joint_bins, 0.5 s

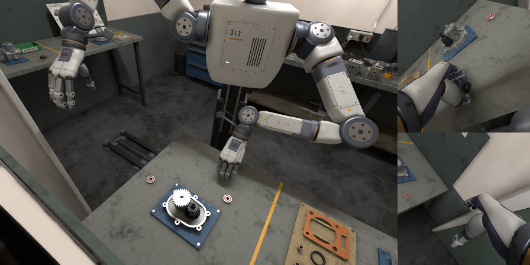R joints 9 138 -44 122 -34 11 156, 389 -489 271, 0 0 -100, 100 0 0, 96, tips 15 -12 123, 21 106 124, 4 106 125, -13 107 122, -28 104 102. L joints 53 28 -102 125 10 -83 85, 356 0 15, 0 0 -100, -94 35 0, 37, tips 15 -20 124, 21 -73 125, 4 -73 125, -12 -74 122, -28 -75 109. Torso joints 779. Base. Camera 843 -54 607, -74 -9 -66, -18 98 7

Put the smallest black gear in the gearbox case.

128 128 128 128 128 128 128 255 128 128 128 128 128 128 128 128 128 128 128 128 128 128 128 128 128 128 128 128 128 128 71 128 124 128 128 134 128 128 133 128 128 134 128 128 133 128 128 128 128 128
